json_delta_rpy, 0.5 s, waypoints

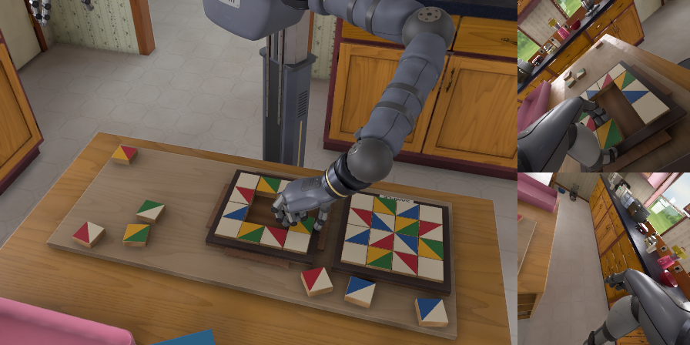R 484 -157 263, 0 0 -100, 100 0 0, 96, tips 15 -12 123, 21 106 124, 4 106 125, -13 107 122, -28 104 102. L 393 560 48, 0 0 -100, -54 84 0, 47, tips 15 -15 124, 24 -77 126, 7 -77 126, -10 -43 56, -22 -42 51. Base. Camera 873 974 754, -49 -55 -68, -75 67 0

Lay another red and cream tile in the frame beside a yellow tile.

{"right": {"rotation": {"roll": -0.1, "pitch": 0.0, "yaw": 0.0}}, "left": {"position": {"x": 0.6, "y": 0.8, "z": 9.2}, "rotation": {"roll": 0.0, "pitch": 0.2, "yaw": -0.6}, "grip": 0.57, "thumb": {"thumb_x": 0.1, "thumb_y": 3.0, "thumb_z": 0.0}, "index": {"index_x": 0.0, "index_y": -3.5, "index_z": 0.0}, "middle": {"middle_x": 0.0, "middle_y": -3.5, "middle_z": 0.0}, "ring": {"ring_x": 0.1, "ring_y": 2.3, "ring_z": 7.5}, "little": {"little_x": 0.4, "little_y": 2.5, "little_z": 6.0}}}
